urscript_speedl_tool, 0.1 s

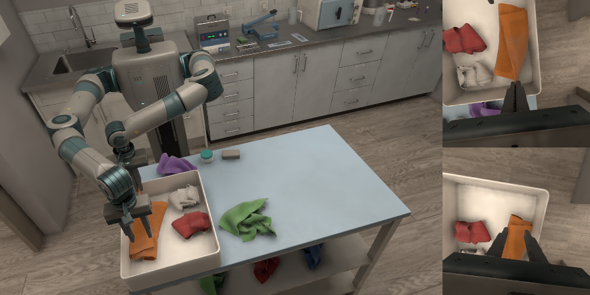R -324 805 505, 0 100 0, -97 0 -25, 45. L -375 801 709, 0 100 0, -97 0 -25, 3. Base. Camera 1761, -5 66 75, 100 7 0

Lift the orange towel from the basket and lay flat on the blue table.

speedl(in_tool([0.002, 0.034, -0.066, 0.01, -0.01, 0.11]), a=5) # right
rq_move(165) # right
speedl(in_tool([0.021, -0.005, -0.086, 0.01, -0.01, 0.09]), a=5) # left
rq_move(250) # left
set_base([0.000, 0.000, 0.00])
